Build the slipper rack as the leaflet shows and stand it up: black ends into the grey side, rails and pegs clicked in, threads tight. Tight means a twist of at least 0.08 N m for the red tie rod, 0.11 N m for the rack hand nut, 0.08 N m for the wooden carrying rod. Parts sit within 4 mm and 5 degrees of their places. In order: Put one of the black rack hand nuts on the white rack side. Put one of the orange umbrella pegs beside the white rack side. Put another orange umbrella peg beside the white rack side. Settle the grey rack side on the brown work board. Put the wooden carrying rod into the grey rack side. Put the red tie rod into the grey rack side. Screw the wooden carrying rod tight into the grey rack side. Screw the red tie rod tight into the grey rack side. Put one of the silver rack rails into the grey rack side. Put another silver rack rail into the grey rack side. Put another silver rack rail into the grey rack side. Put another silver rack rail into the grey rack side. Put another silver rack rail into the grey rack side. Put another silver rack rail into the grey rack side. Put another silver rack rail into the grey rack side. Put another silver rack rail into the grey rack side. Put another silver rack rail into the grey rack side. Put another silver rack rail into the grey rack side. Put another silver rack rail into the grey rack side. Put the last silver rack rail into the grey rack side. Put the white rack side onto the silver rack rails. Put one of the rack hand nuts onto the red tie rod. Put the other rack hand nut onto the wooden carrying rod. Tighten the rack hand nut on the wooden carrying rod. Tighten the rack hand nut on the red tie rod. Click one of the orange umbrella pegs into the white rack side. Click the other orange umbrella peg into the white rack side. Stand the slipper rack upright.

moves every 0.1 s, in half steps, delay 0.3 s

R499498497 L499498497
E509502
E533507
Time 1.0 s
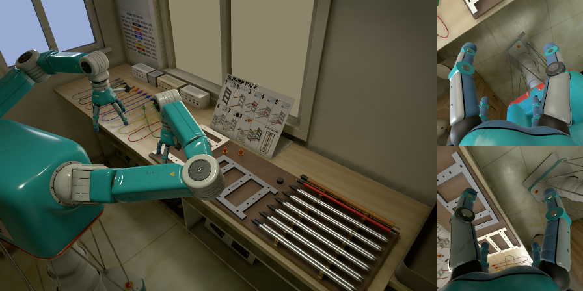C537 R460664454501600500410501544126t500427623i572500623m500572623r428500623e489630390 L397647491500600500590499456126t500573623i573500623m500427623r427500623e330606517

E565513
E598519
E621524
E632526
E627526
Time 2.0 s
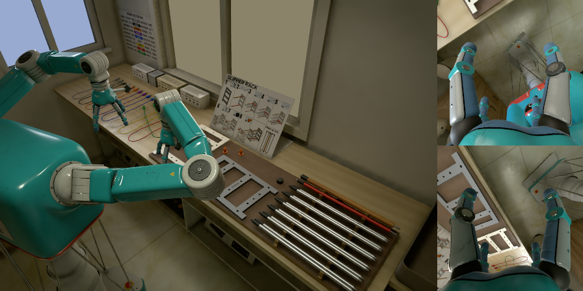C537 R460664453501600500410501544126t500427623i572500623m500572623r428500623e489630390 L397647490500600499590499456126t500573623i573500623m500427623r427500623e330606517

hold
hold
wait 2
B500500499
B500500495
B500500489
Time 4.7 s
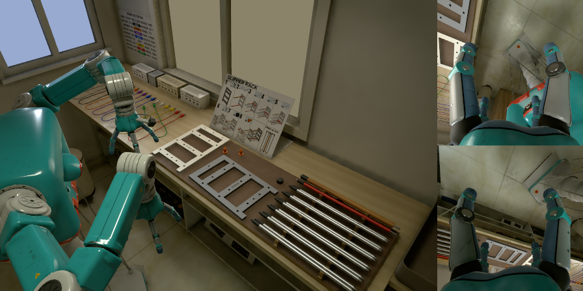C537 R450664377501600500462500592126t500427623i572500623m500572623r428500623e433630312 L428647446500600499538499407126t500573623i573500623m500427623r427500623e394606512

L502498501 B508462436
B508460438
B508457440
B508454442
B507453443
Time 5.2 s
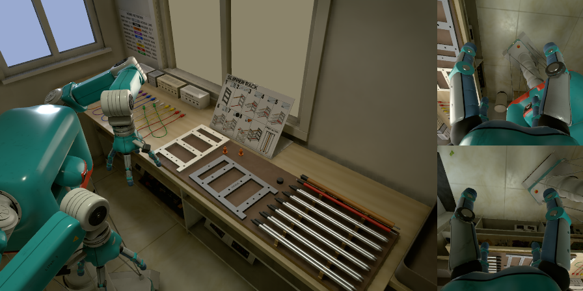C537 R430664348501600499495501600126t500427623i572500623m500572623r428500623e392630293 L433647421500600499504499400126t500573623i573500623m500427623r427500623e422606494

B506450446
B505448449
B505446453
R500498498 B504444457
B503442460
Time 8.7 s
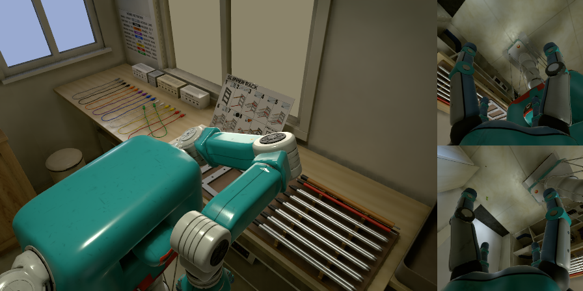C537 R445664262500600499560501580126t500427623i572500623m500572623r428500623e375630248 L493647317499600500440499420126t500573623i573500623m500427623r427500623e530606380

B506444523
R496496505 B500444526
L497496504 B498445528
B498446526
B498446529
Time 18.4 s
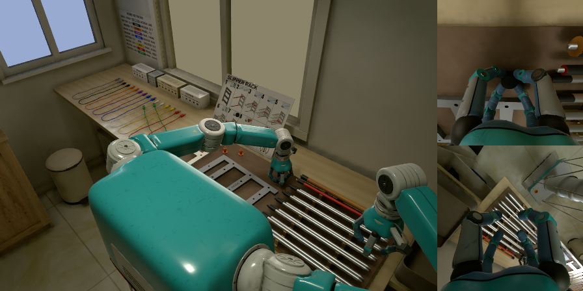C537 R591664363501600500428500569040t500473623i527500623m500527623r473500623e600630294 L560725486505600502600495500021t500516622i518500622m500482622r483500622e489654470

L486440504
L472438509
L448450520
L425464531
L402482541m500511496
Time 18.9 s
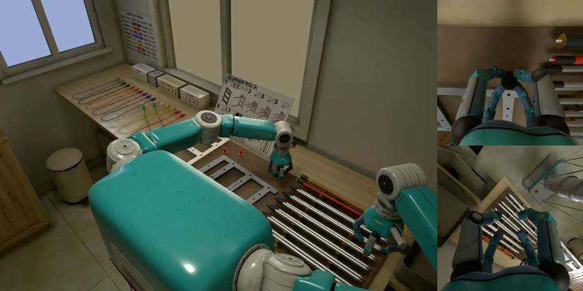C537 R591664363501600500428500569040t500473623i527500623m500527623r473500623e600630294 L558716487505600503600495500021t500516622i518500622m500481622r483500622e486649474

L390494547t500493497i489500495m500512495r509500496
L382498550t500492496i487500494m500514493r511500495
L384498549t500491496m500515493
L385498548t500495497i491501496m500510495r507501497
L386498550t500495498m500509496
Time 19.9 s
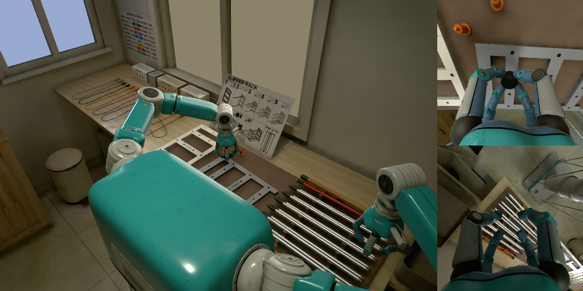C537 R591664363501600500428500569040t500473623i527500623m500527623r473500623e600630294 L502710512505600503600495500021t500517622i518500622m500482622r483500622e433637500

L386500550
L393502548
L400510541
L423526532
L448542523
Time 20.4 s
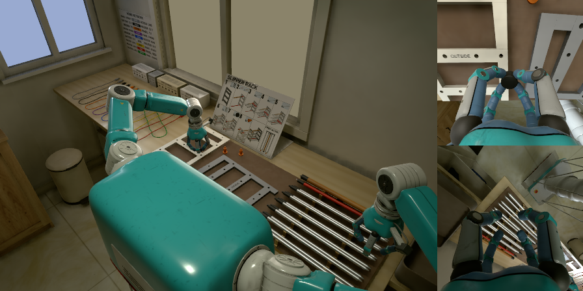C537 R591664363501600500428500569040t500473623i527500623m500527623r473500623e600631294 L471711526505600502600495500021t500517622i518500622m500482622r483500622e407633497

L472550512t500494497i491501496r506501497
L489548502i491501496r506501497
L497536499i491501496r506501497
L499522498i492501497r507501498
L500508500i492501497r507501498
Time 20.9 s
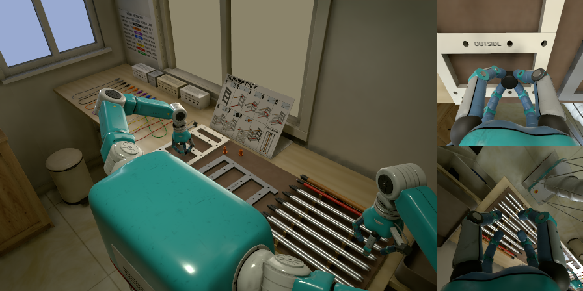C537 R591664363501600500428500569040t500473623i527500623m500527623r473500623e600631294 L455721532505600502600495500021t500516622i518500622m500481622r483500622e398635494

Li492501497r507501498
Li491501497r507501497
Li491501497r507501497
Lt500496498i493501497m500508496r505501497
Lt500499499i498500499m500503499r502500499
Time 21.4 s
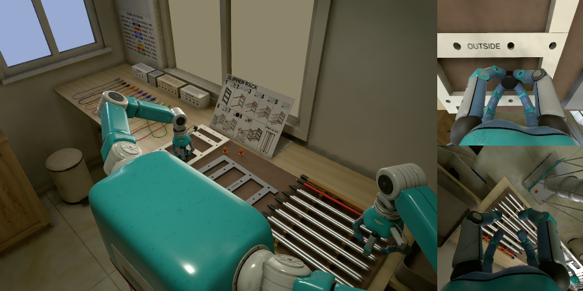C537 R591664363501600500428501569040t500473623i527500623m500527623r473500623e600631294 L455726533505600503600495500021t500516622i518500622m500481622r483500622e400638495

Lt500501500i501500500m500499500r499500500
Lt500502500i502500500m500498500r498500500
Lt500503500i503500500m500497500r497500500
Lt500504500i504500500m500496500r496500500
Lt500507500i507500500m500493500r492500500
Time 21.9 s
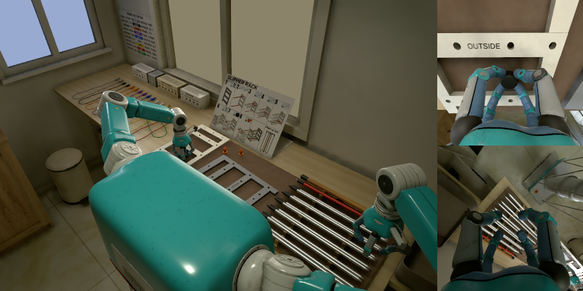C537 R591664363501600500428501569040t500473623i527500623m500527623r473500623e600631294 L455726533505600503600495500024t500518622i520500623m500480623r482500622e400638495

Lt500507501r493500501
hold
Lt500503501r497500501
hold
L499490498
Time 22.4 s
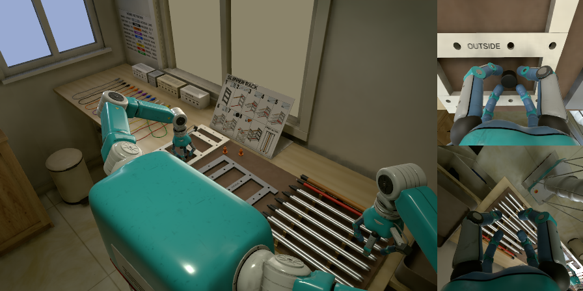C537 R591664363501600500428501569040t500473623i527500623m500527623r473500623e600631294 L455726533505600503600495500038t500525622i526500623m500474623r475500623e400638495

L499478498
L502454499m500500501
L506436501t500496500i497500501m500503501r504500500
L527444501t500495500i496500500m500504500r505500500
L552466499t500495500m500505500r505500500
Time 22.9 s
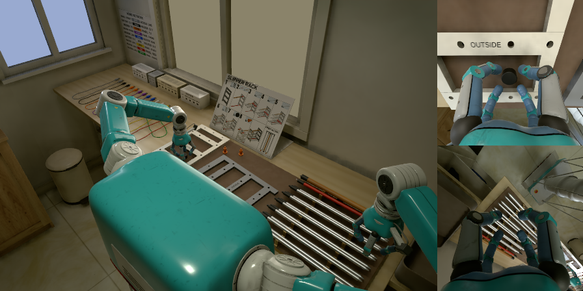C537 R591664363501600500428501569040t500473623i527500623m500527623r473500623e600631294 L455723532505600502600495500041t500527623i527500623m500472623r473500623e399637495

L579474503t500499499m500503499r502500499e559498520
L596472503499500503500t500495498i492500497m500508497r508500497e575502522
L609474501t500498499i498500499m500502499r503500499e592512522
L612484502t500494499i493500498m500507498r508500498
L613492504t500492497i490500496m500511496r511500496
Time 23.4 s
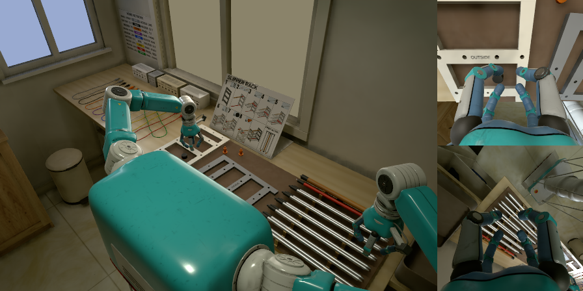C537 R591664363501600500428501569040t500473623i527500623m500527623r473500623e600631294 L469711533505600502600495500032t500522623i524500623m500477623r478500623e405633497

L612502502503500501500t500491496i487500495m500513494r513500494
L611512500t500505502i504500503m500495503r494500503
L609520501m500491504r489500504
L593522502500500500500m500489505r488500505
L578520501
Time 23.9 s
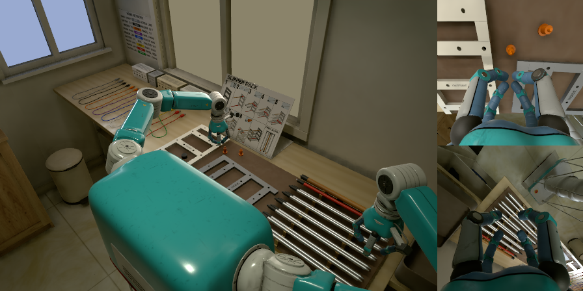C537 R591664363501600500428501569040t500473623i527500623m500527623r473500623e599630294 L500709534503600502600497500010t500513619i511500618m500489618r491500618e432638500

L550512500
L526506499503500501500i501500500
L508500502
hold
hold
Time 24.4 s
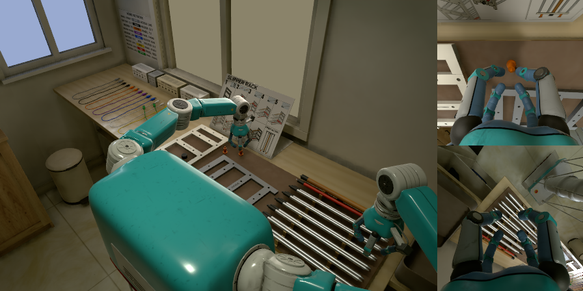C537 R591664363501600500428501569040t500473623i527500623m500527623r473500623e599630294 L521715534503600502600497500029t500522623i521500623m500479623r479500623e459647494

hold
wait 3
L499506498
L500514500
L500524500
L499530498
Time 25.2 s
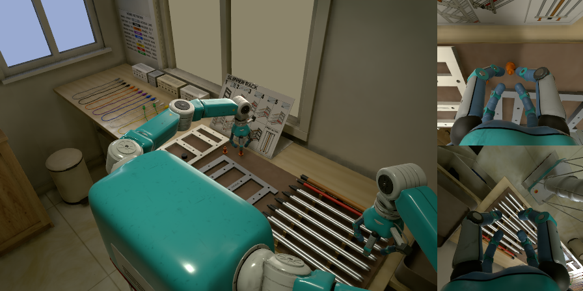C537 R591664363501600500428500569040t500473623i527500623m500527623r473500623e600630294 L522715534503600503600497500030t500522623i521500623m500478623r479500623e461647493

L499526498
L500516500t500496500i495500500m500504500r504500500
Lt500495500r505500500
L499500498t500495500i494500500m500505500
Lt500495500i494500500m500505500r505500500
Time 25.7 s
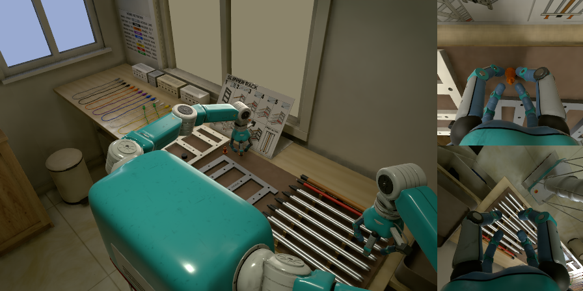C537 R591664363501600500428501569040t500473623i527500623m500527623r473500623e600630294 L522722535502600503600498500030t500522623i521500623m500478623r479500623e463651491

Lt500495500i494500500m500505500r505500500
Lt500495500i494500500m500505500r505500500
Lt500495500i495500500m500505500r505500500
Lt500495500i496500499m500505500r505500500
Lt500497498i495500497m500503498r504500498
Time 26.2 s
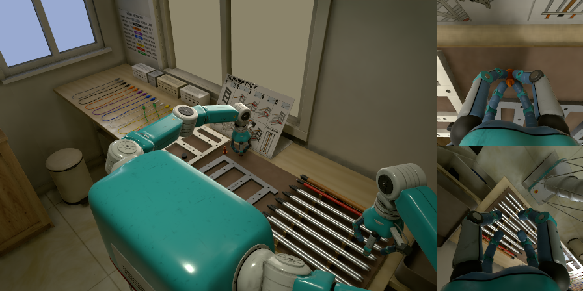C537 R591664363501600500428500569040t500473623i527500623m500527623r473500623e600630294 L522723535502600503600498500015t500514623i513500624m500485623r485500623e464652491

Lt500494496i488500494m500509495r510500494
Lt500490493i483500490m500515491r516500490
Lt500489494i483500490m500516491r517500490
L499494498m500515491
L499478498r516500491
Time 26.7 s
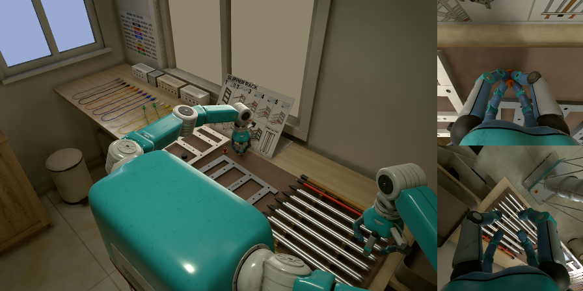C537 R591664363501600500428500569040t500473623i527500623m500527623r473500623e600630294 L522723535502600503600498500010t500511623i511500623m500488623r488500623e464652491

L497458499
L493442500m500514492
L482438502
L462448508
L440462518
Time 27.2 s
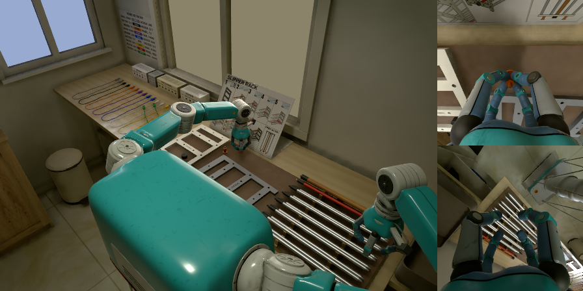C537 R591664363501600500428500569040t500473623i527500623m500527623r473500623e600630294 L521717535502600503600498500008t500511623i510500623m500489622r488500623e462650492

L419480526
L400494531
L394500533
L394500533
L404506529498500501500
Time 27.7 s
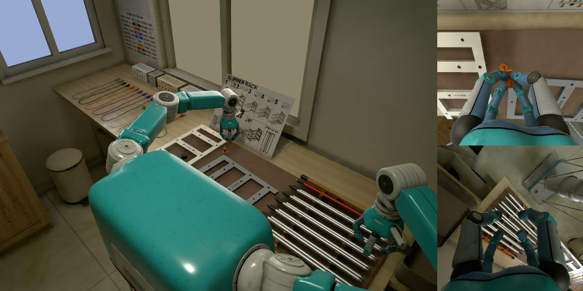C537 R591664363501600500428500569040t500473623i527500623m500527623r473500623e600630294 L506708539502600503600498500008t500511623i510500623m500489622r488500623e447641498

L419518526
L445534518
L465546509
L483548504
L494542499
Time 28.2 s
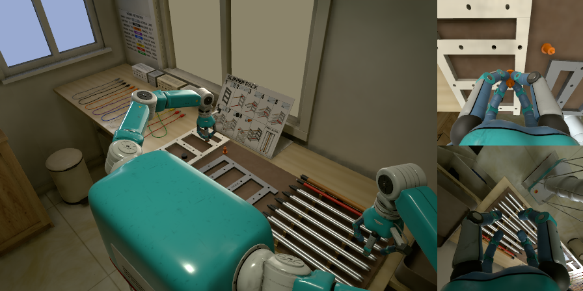C537 R591664363501600500428500569040t500473623i527500623m500527623r473500623e600630294 L481711548502600503600498500008t500511623i510500623m500489622r488500623e426640501

L499530498
L499518498
L500506500
hold
hold
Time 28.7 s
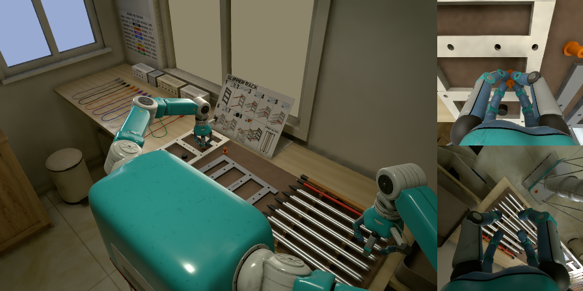C537 R591664363501600500428500569040t500473623i527500623m500527623r473500623e600630294 L478723548502600502600498500008t500511623i510500623m500489622r488500623e426646500

Lt500492496i487500493m500511494r512500493
Lt500497499i496500498m500504498r504500498
Lt500501500i501500500m500499500r499500500
Lt500502500i502500500m500498500r498500500
Lt500503500i503500500m500497500r497500500
Lt500504500i504500500m500496500r496500500
Lt500508500i510500500m500492500r492500500
Li508500500
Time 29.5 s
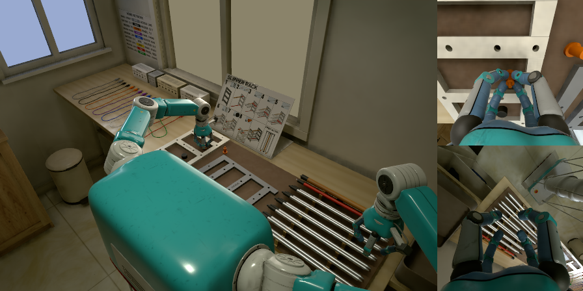C537 R591664363501600500428500569040t500473623i527500623m500527623r473500623e600630294 L478723548502600503600498500013t500513623i512500624m500487623r486500623e426647500

Lr495500500
hold
L499496498t500501500
L499490498
L497478499
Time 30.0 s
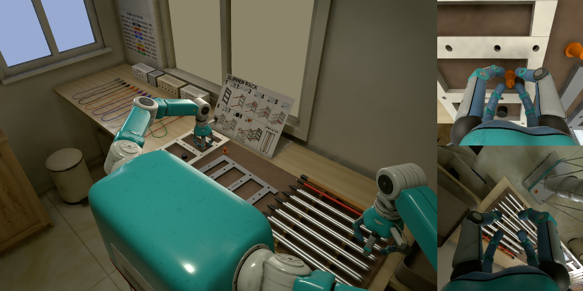C537 R591664363501600500428500569040t500473623i527500623m500527623r473500623e600630294 L478723548502600503600498500028t500521623i521500623m500479623r479500623e426647500

L500452500
L504434499500498500500e492460498
L522440490500486500500
L545460482498472501500
L567480474497460502500
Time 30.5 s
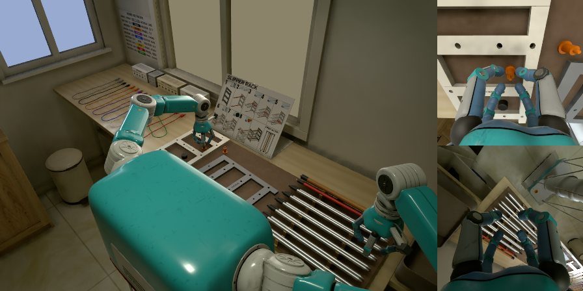C537 R591664363501600500428501569040t500473623i527500623m500527623r473500623e600630294 L478716548502600503600498500029t500521623i521500623m500478623r478500623e425644500

L582494471498450501500
L579510471498452501500
L564524474498460501500
L543524481500472500500
L522516490500484500500
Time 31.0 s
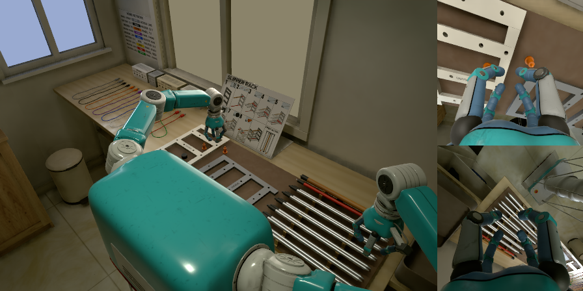C537 R591664363501600500428501569040t500473623i527500623m500527623r473500623e600630294 L494710543501600501594499533029t500521623i521500623m500478623r478500623e435640500

L508506497
hold
hold
L499496498
hold
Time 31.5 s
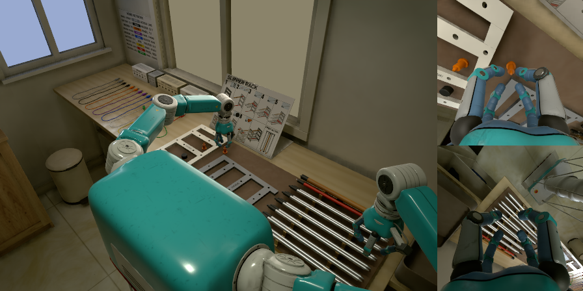C537 R591664363501600500428501569040t500473623i527500623m500527623r473500623e600630294 L503715539500600500587500550029t500521623i521500623m500478623r478500623e445644499

hold
hold
L499506498
L499516498
L500526500
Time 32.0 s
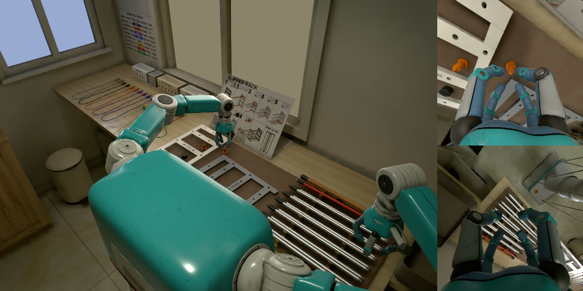C537 R591664363501600500428500569040t500473623i527500623m500527623r473500623e600630294 L503715539500600500587500550029t500521623i521500623m500478623r478500623e445644499

L500530500
L501526497
L499518498t500496500i495500499m500503500r504500500
Lt500495500i494500500m500504500r505500500
L499500498t500495500
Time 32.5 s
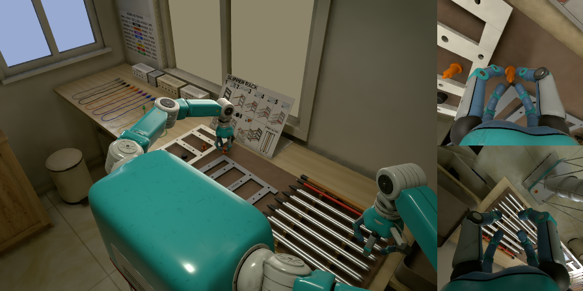C537 R591664363501600500428500569040t500473623i527500623m500527623r473500623e600630294 L503721539500600500587500550029t500521623i521500623m500478623r478500623e446647498

Lt500495500i495500500m500504500r505500500
Lt500495500i494500500m500504500r505500500
Lt500495500i494500500m500504500r505500500
Lt500495500i494500500m500504500r505500500
Lt500496500m500505500r505500500
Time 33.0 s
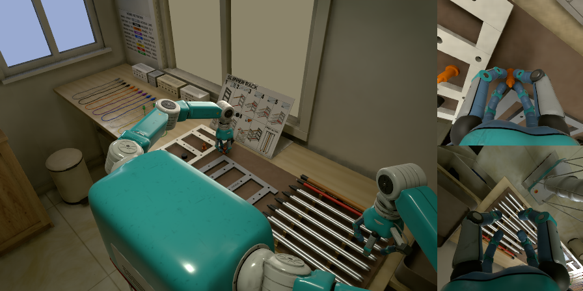C537 R591664363501600500428500569040t500473623i527500623m500527623r473500623e600630294 L503723539500600500587500550019t500515623i515500623m500482623r484500623e447649498

Lt500499500i499500499r501500500
Lt500499500i497500499m500501500r502500499
Lt500494497i490500495m500506496r509500495
Lt500490494i484500492m500512493r515500492
L499494498t500487492i481500488m500516490r519500489
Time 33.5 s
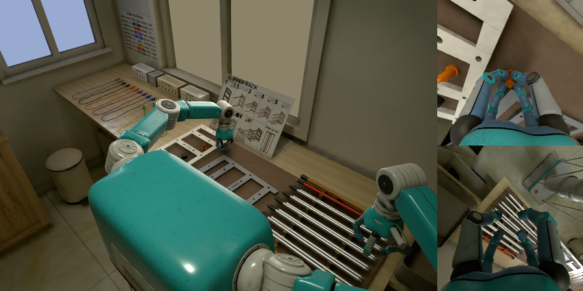C537 R591664363501600500428500569040t500473623i527500623m500527623r473500623e600630294 L503723539500600500587500550011t500512624i512500624m500487624r487500624e447649498

L499476498t500488493i482500489m500515492r518500490
L498456501
L493442504m500515492
L481438508
L458448521
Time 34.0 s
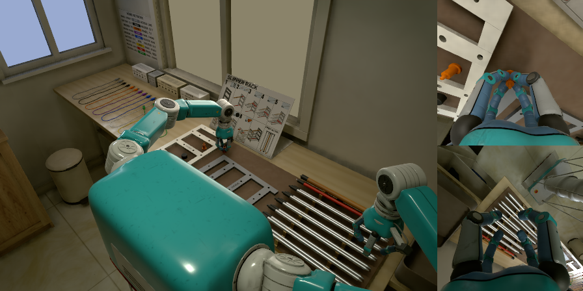C537 R591664363501600500428501569040t500473623i527500623m500527623r473500623e600630294 L503720539500600500587500550008t500510623i510500623m500488622r488500623e446648498

L436466533
L415482545
L404496550
L404506550
L412514545
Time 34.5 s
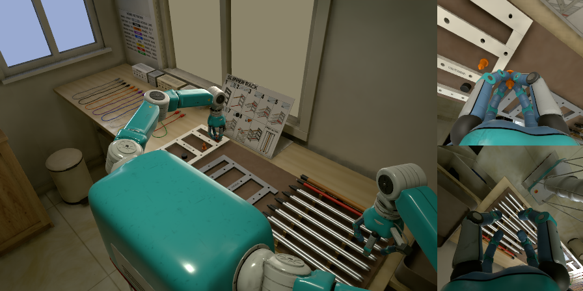C537 R591664363501600500428500569040t500473623i527500623m500527623r473500623e600630294 L492708545500600500587500550008t500510623i510500623m500488622r488500623e438640500

L433530533
L457544522
L480550509
L494546502
L499534498
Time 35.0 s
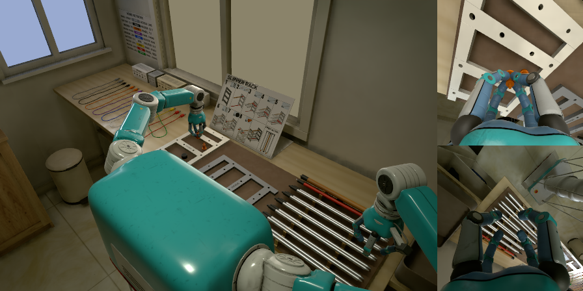C537 R591664363501600500428500569040t500473623i527500623m500527623r473500623e600630294 L470713557500600500587500550008t500510623i510500623m500488622r488500623e427643501

L499518498
L499508498
hold
hold
Lt500492496i487500493m500512494r514500493
